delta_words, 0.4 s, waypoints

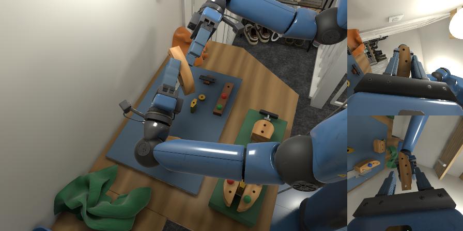R 23 438 500, -40 28 -87, 28 -87 -41, 52. L -30 438 461, 26 -33 91, 27 -87 -40, 35. Base. Camera 672, -5 82 57, 100 6 0

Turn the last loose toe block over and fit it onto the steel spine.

R left 12 down 8 near 28 tipaway 0 L right 0 close 6 B500500500
